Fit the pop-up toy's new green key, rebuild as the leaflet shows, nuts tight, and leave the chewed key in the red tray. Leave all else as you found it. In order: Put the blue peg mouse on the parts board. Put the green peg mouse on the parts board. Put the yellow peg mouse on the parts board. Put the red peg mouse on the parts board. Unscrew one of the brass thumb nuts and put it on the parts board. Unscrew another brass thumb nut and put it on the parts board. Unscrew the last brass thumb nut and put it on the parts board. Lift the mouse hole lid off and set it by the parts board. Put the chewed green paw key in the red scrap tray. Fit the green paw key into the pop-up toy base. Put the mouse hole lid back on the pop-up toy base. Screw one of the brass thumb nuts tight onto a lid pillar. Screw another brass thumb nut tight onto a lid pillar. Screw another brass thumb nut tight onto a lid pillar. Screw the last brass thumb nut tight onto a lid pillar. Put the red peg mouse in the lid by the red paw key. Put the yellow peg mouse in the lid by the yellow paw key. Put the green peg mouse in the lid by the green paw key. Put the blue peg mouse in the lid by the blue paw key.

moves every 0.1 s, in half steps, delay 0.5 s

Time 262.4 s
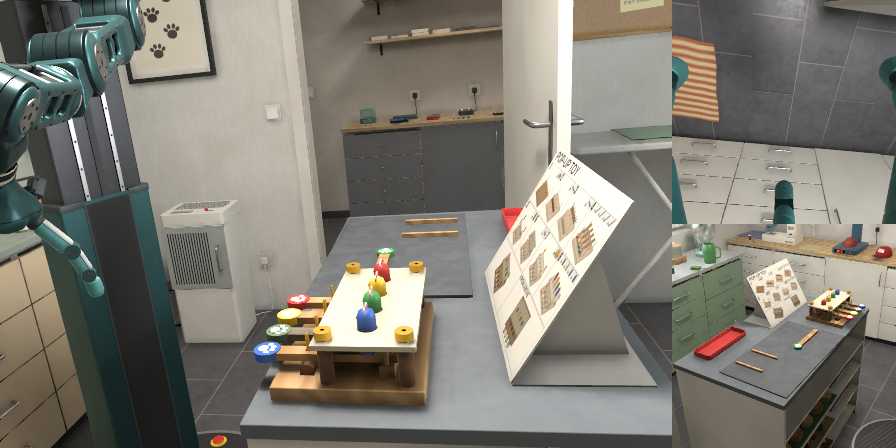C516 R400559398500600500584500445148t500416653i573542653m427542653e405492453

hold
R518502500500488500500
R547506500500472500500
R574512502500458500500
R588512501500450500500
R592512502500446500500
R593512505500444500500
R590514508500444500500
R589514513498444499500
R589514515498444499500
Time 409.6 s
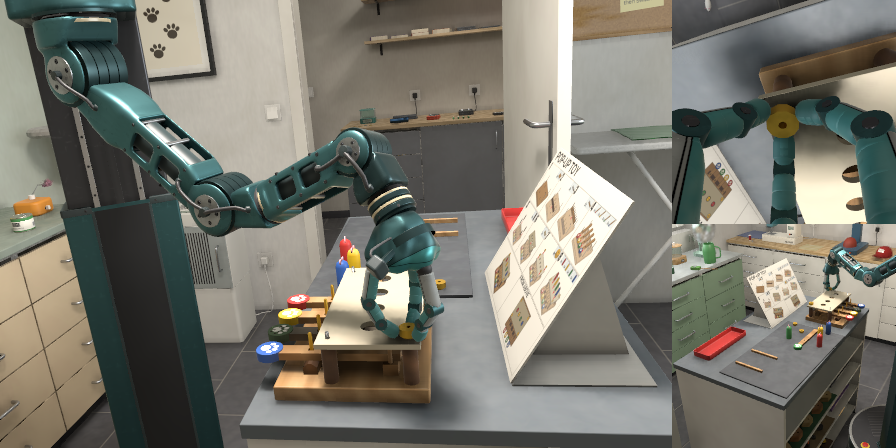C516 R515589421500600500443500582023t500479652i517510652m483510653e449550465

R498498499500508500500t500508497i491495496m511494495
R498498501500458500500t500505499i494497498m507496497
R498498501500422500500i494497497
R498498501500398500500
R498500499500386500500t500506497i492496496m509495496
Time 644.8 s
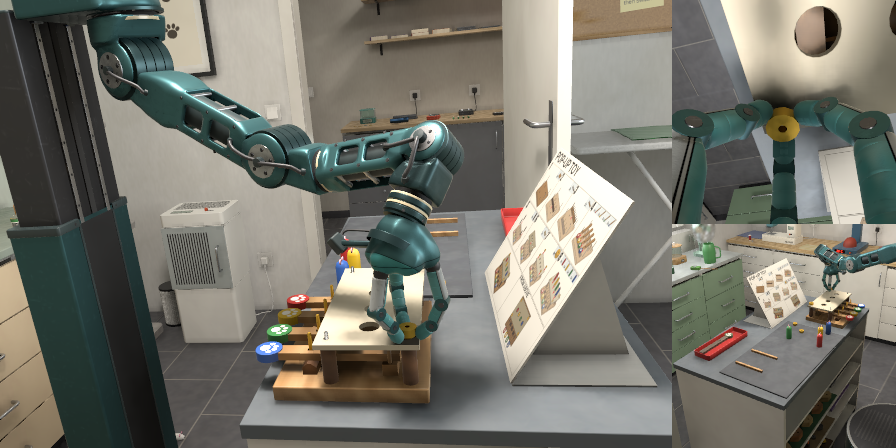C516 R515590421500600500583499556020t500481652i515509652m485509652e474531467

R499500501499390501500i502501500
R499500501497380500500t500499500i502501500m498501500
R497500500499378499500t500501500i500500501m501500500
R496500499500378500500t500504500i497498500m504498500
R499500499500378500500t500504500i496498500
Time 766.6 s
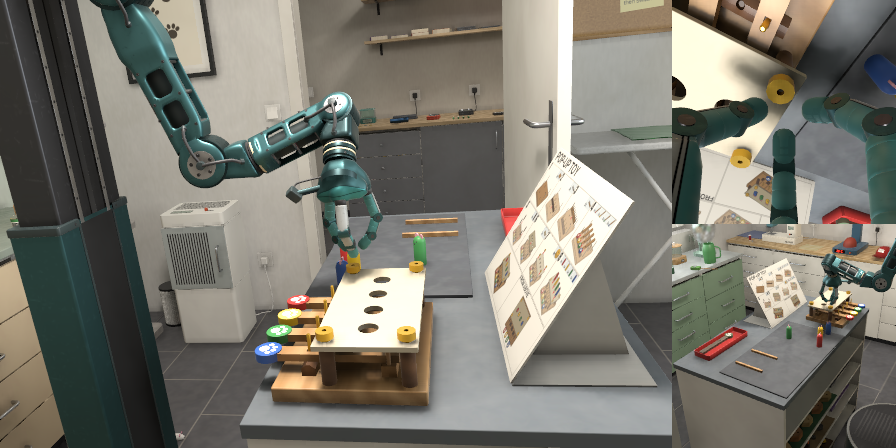C516 R501580491511599499522499597027t500475652i523513651m487508649e435539509

R484522609500464506500
R471522607501462504500
R461520603500464503500
R453520592500468503500
R451518576500472503500
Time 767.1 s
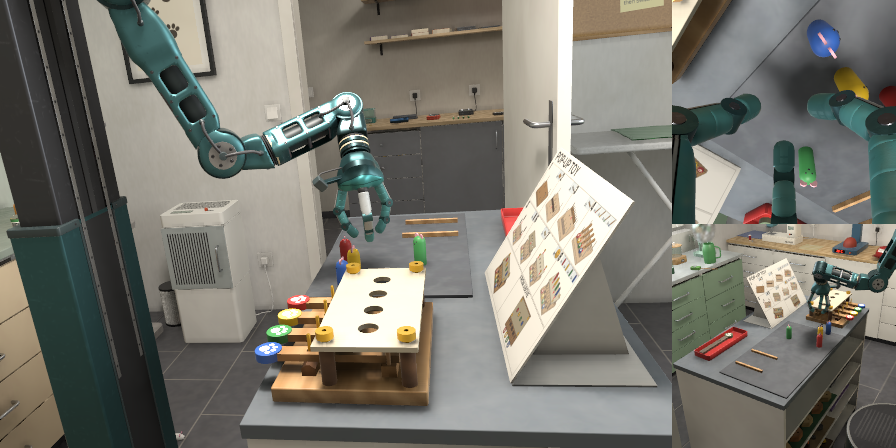C516 R507583519505600500492501600041t500471652i525515652m475514652e440536518

R469510545501484501500
hold
hold
hold
hold
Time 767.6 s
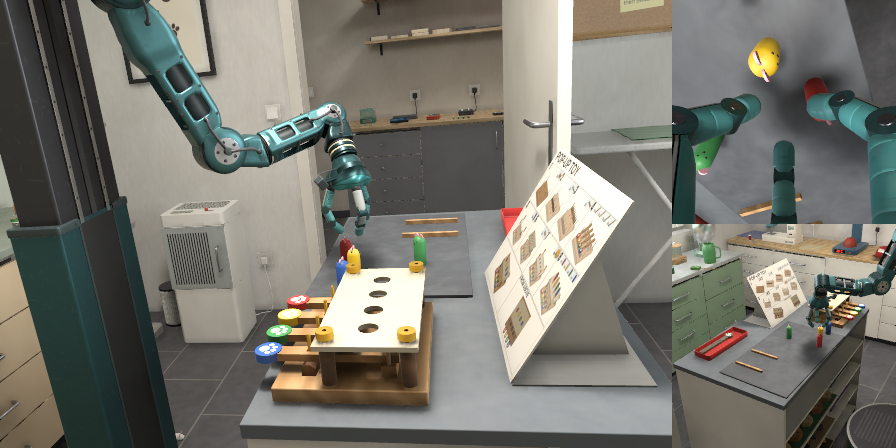C516 R499589546501600499461501592042t500471652i525515652m475514653e436536527

R499508504
R499520507500498500500
R500540506
R501554501
R500546500
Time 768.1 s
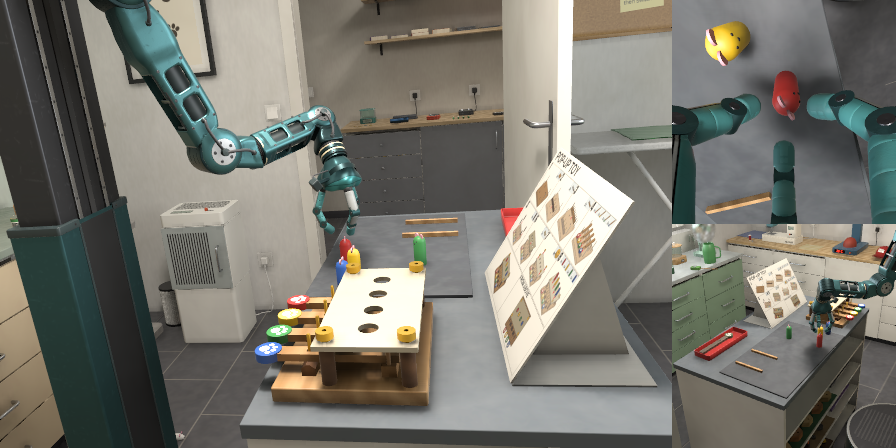C516 R495590552501600500454500589042t500471652i525515652m475514653e434537528

R500528500t500502500i498499500m503499500
R500512500500502500500t500507500i494496500m507496500
Rt500511500i490494500m510494500
Rt500506500i496497500m501499499
Rt500503499i495497498m506497498
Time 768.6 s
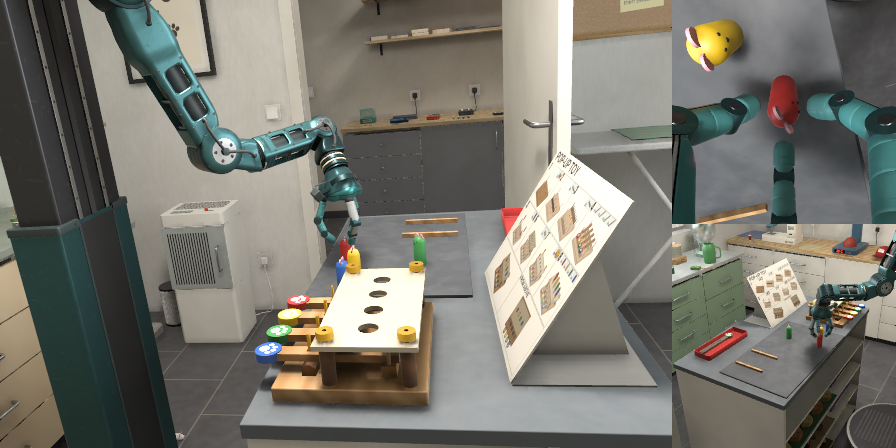C516 R495598553500600500453500588042t500471652i525515652m475514653e434536528

Rt500506497i491495495m510494495
Rt500507497i490494495m512493495
R500500500500498500500m510494496
Rt500505498i493496497m507496497
hold
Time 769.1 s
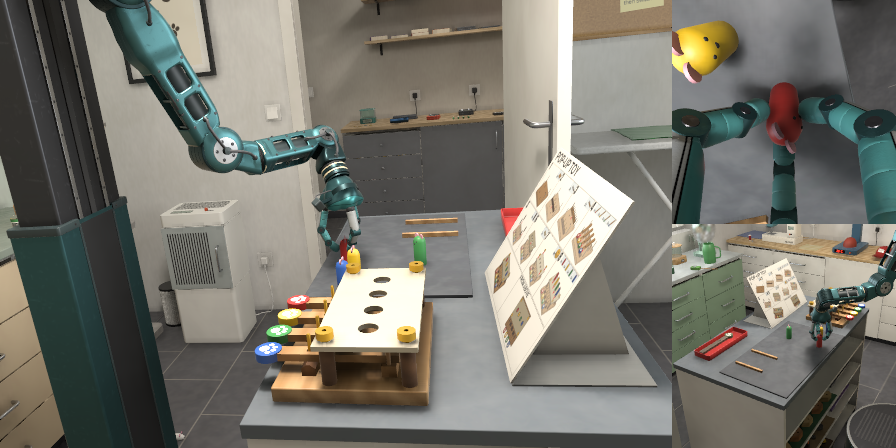C516 R495601553500600500454500589026t500479652i519511653m482511653e435536529

R499492499
R499460493
R497426483500502500500
R490414459
R484420432500504500500t500507498i492494497m509494496
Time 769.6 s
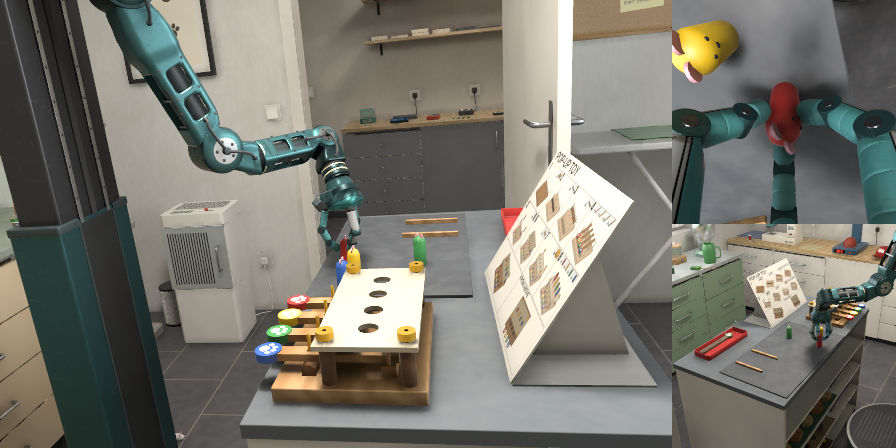C516 R495601553500600500453500589023t500480652i517510651m483510652e435536529

R481430412500504500500t500508497i491494496m510493495
R485438405500504500500i490493495m511493494
R494446400500506500500i490493495
R502454397500506500500i490493495
R511460394499506499500i491493495
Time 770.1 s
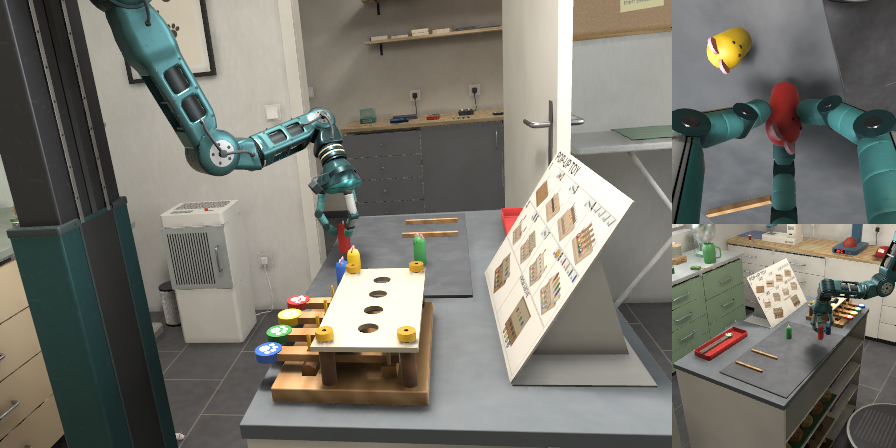C516 R494589549501600500454500589023t500479652i518510651m483510652e432538526

R518466393497506500500i491493495
R523472393497506500500i491493495
R531478391499506499500i491493495
R539488394499506499500i491493496m511493495
R547496397499506499500i491493496m511493495
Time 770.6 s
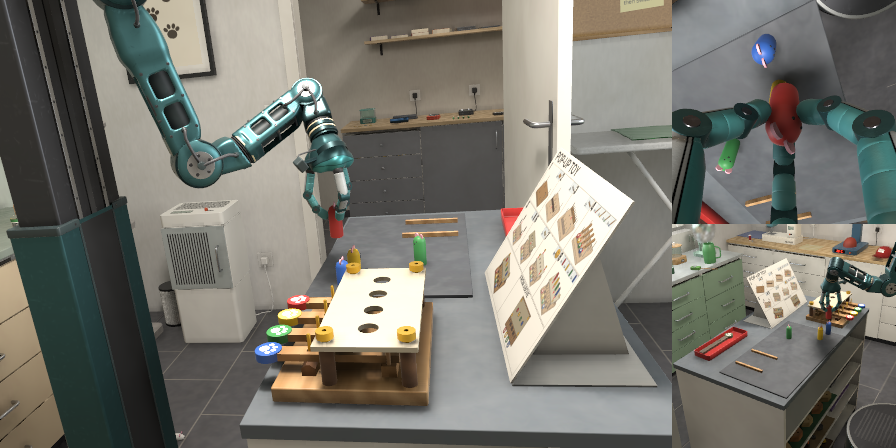C516 R492573524501600501458499591023t500480652i517510652m484510652e427540516

R555508401499504499500i491493495
R557522410497504497500i491492495
R547548434499504499500t500508496i491492495m511493494
R530566459i491492495m511493494
R513548482500502497500i491492495m511493494
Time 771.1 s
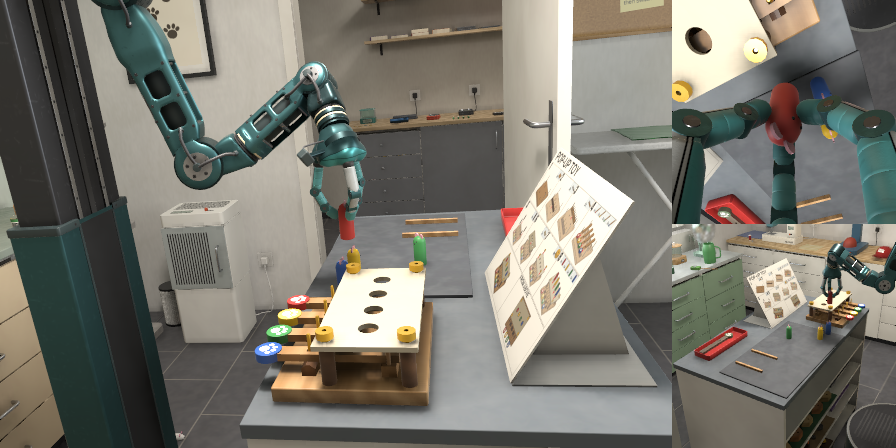C516 R498567496502600501463500593023t500480652i517510651m484510652e432539510

R504520496i491492495m511493494
Rt500506497i493493496m509494495
Rt500505498i495494497m507495496
R500500503499500499500i495494497
Ri495494497m507495497
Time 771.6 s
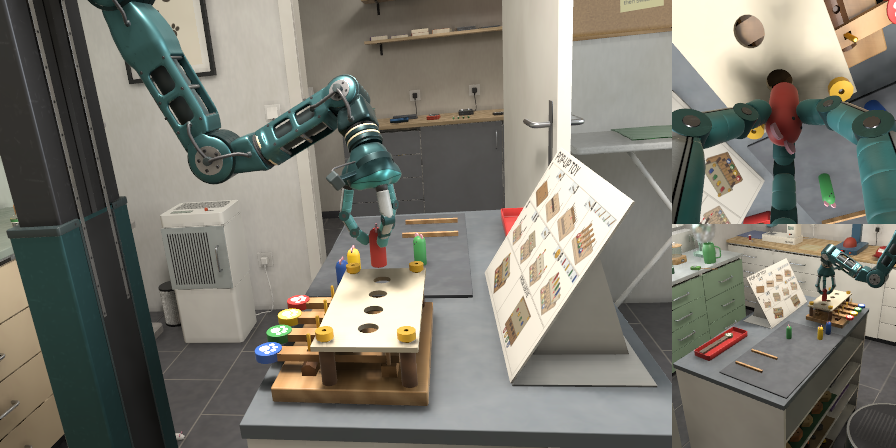C516 R510575476502600501466500594023t500480652i517510652m484510652e441536503

R500502500499500501500i495494497m507495497
R501504501499500507500i495494497m507495497
R500514503i495494498m507495497
R500528503i495494498m507495497
R500540500i495494498m507495497
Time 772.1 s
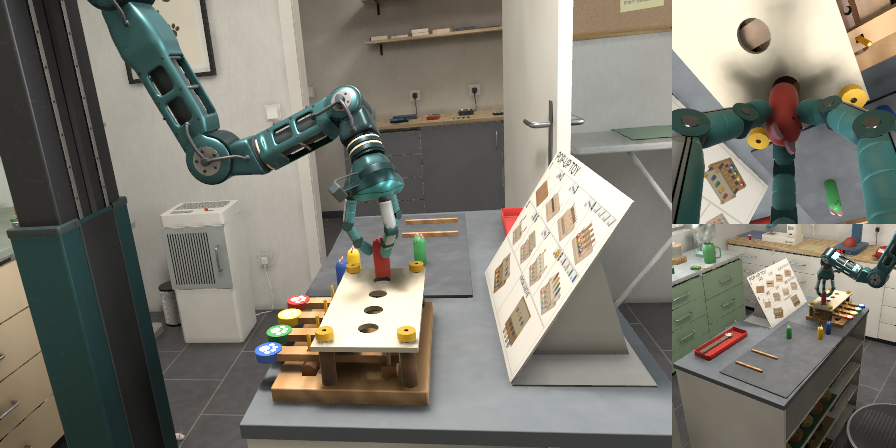C516 R511578475504600501467500594023t500479651i518510652m483510652e440536503

R500544500i495494497m507495497
R500538500500500500500i495493497m507495497
R500528500i495493497m507495497
R500516500i495493497m507494496
Ri495493497m507495496
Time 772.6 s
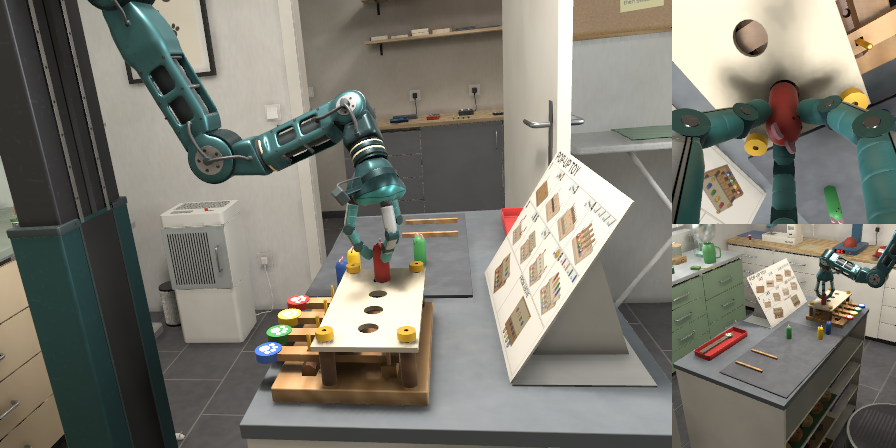C516 R511581476500600500467500594023t500479651i518510652m483510652e441536504

Ri495493496m507494496
Rt500507497i494492496m508493496
Rt500508497i493491495m510493495
Rt500504498i496496498m505496497
Rt500499500i500500501m500500501
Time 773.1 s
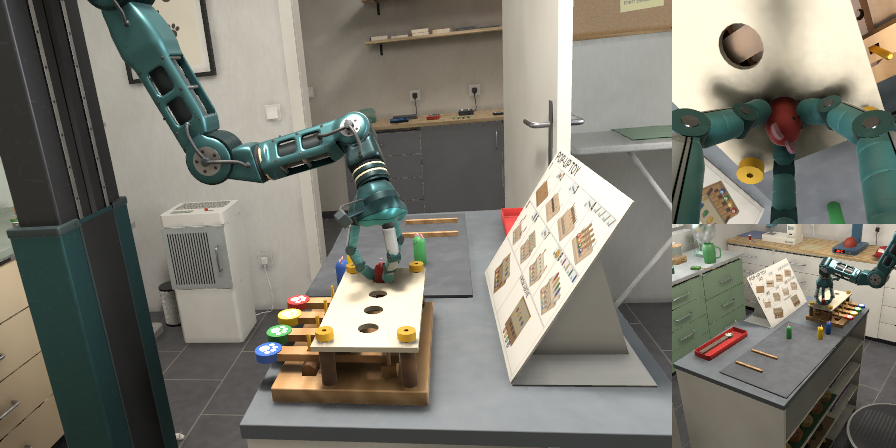C516 R511589476500600500467500594023t500479651i518510652m483510652e440537504

Ri501501500m499501500
Rt500498500i501501500m498501500
Rt500498500i502501500
Rt500497500i503501500m498501500
R501476501500502500500t500494500i506503500m494504500
R500434500
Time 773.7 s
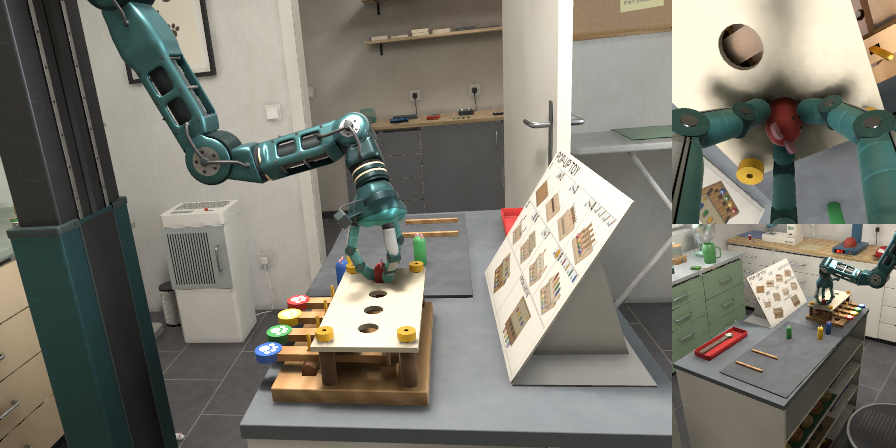C516 R511589476500600500467500594024t500479651i518510652m483510652e440537504

R497420523
R485442562500502500500t500499501m497502501
R478478597500506503500
R475510614500506503500
R476530619501506501500
R475538617501506501500
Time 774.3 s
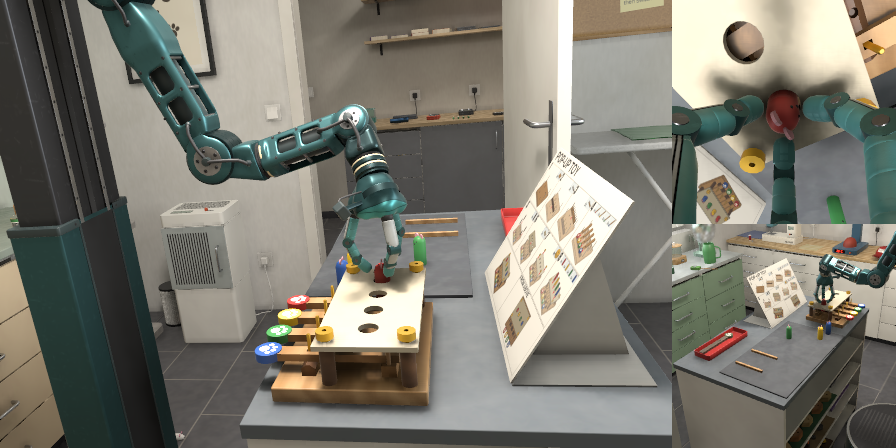C516 R511583476501600500468500595037t500472652i523513652m478513652e441536504

R475538617501506501500
R475538617500506500500
R475536614501506499500
R477534610503506500500
R482526582501506501500
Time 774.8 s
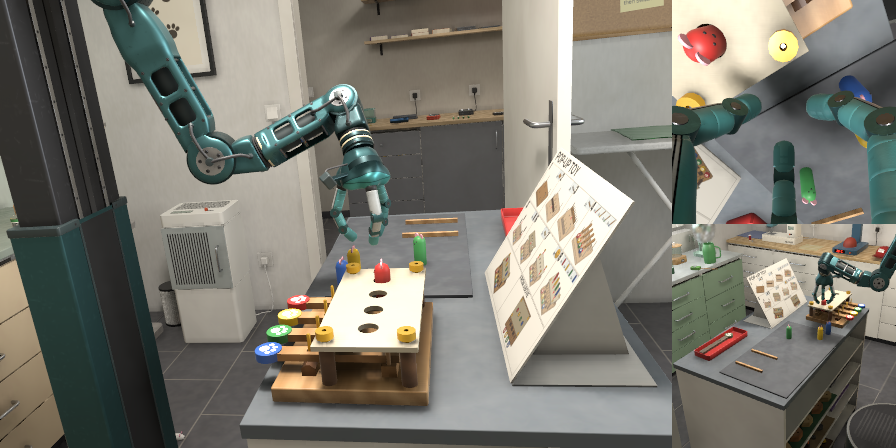C516 R506579499500600499471501596041t500471653i525514652m475515653e437538511

R491512540
hold
hold
hold
R500500500
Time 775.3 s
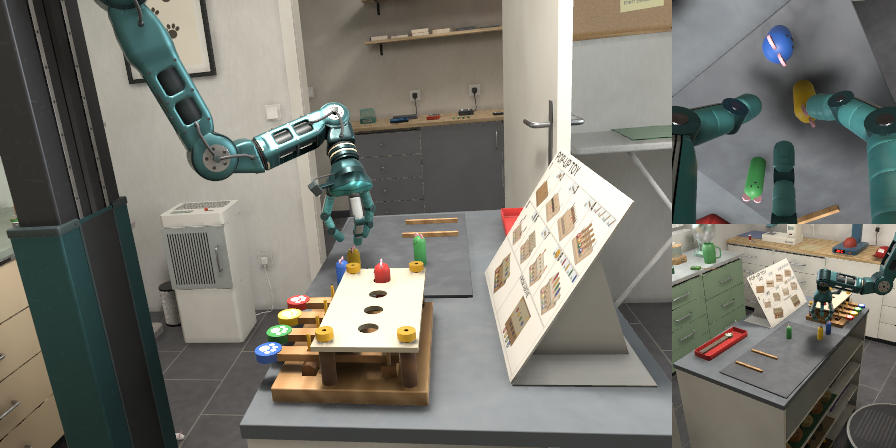C516 R499589529501600499477501597041t500471653i525514652m475515653e435538521

hold
R500500503
R501500501
hold
hold
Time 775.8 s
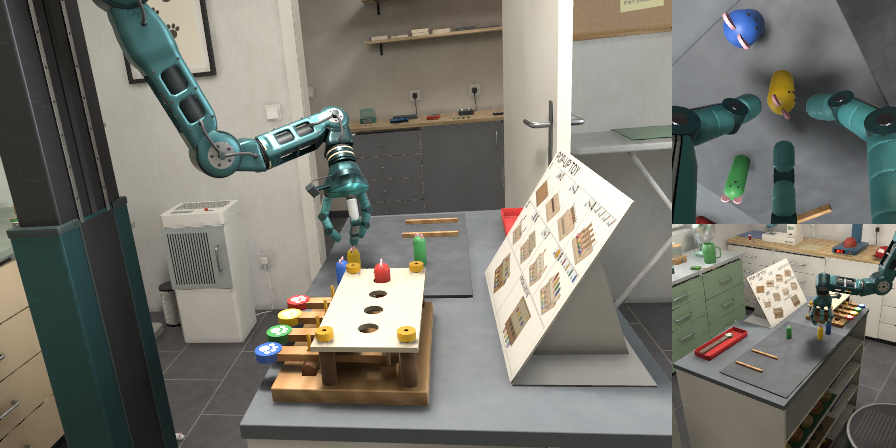C516 R498590534500600499478501598041t500471653i525514652m475515653e436537522

hold
R501508499
R503520497
R503540497
R501554499
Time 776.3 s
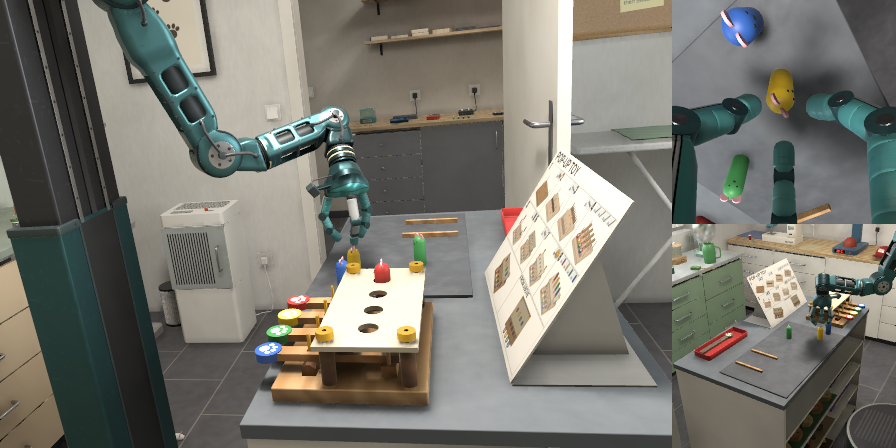C516 R498590535500600500478501598041t500471653i525514652m475515653e436537523

R500546500
R500528500t500503500i498499501m503498500
Rt500509500i494496501m508495500
R500502500t500511500i490494500m510494500
Rt500504499i495497498m505497498
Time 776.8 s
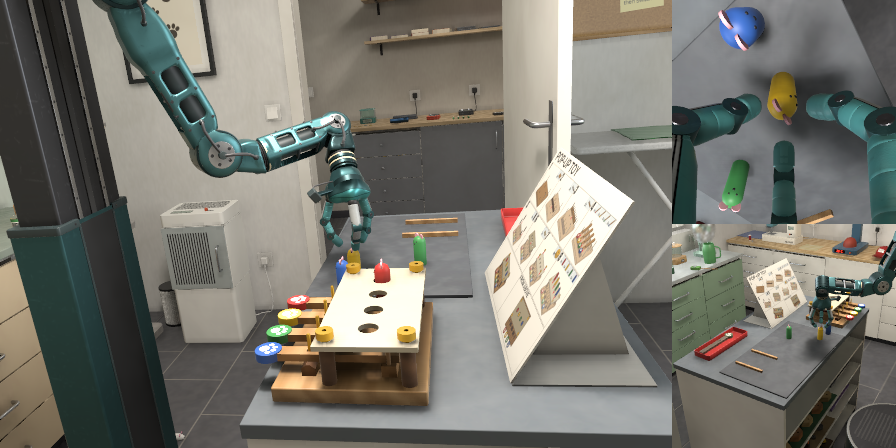C516 R499594534500600500478500598041t500471653i525514652m475515653e436537522

Rt500502500i498499500m502499500
Rt500504498i496497498m505497498
Rt500508497i491495496m509495496
Rt500511495i486492493m514492493
Rt500510496
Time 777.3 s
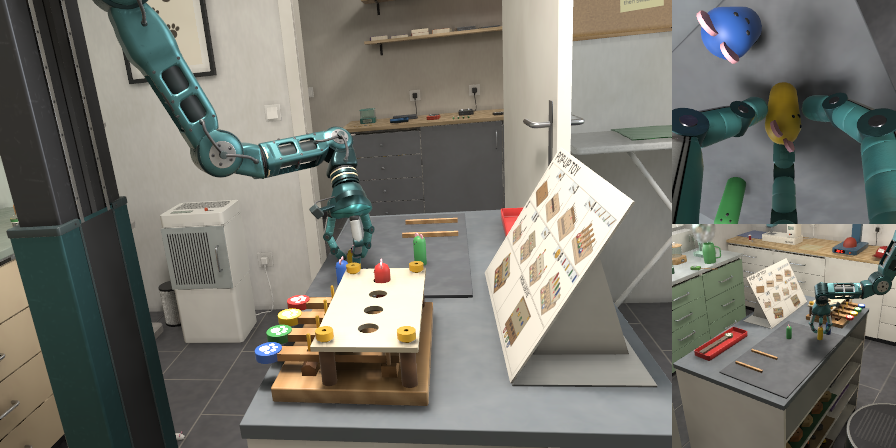C516 R499601534500600500478500598028t500479653i520512653m481511653e436537523

hold
Rm512493494
hold
hold
R499500499
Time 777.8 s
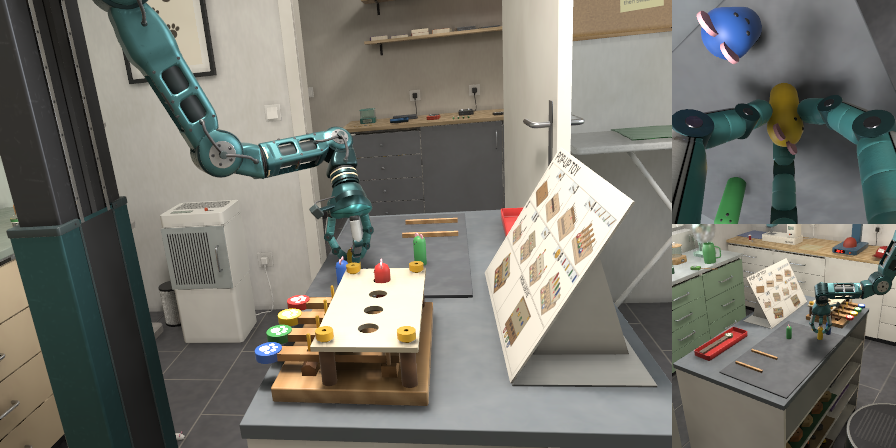C516 R499601534500600500478500598023t500481652i518510652m483510652e436537523

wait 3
R501460490
R503422475501498501500
R507410448
R509418424500496500500
R512428410500496500500
R512436401500496500500
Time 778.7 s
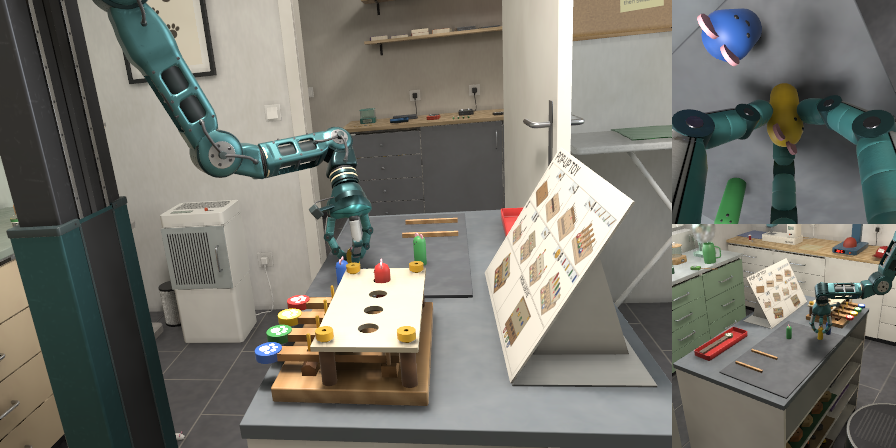C516 R499601534500600500478500598023t500481652i518510652m483510652e436537522

R512446395500496500500
R512452393500496500500
R514458391500496500500
R514466388500494500500
R515474387
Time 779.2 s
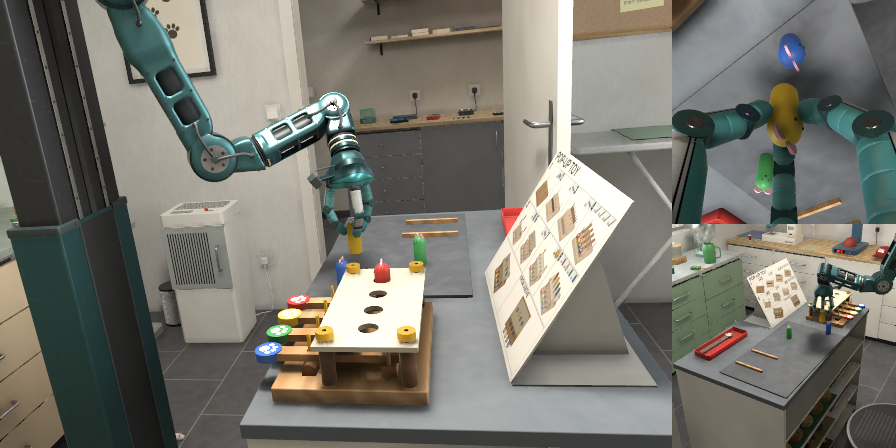C516 R501581520500600501476499597023t500481652i518510652m483510652e435538517

R515484384497496500500
R515498384497494500500
R514516391
R511544417499496499500
R506566449
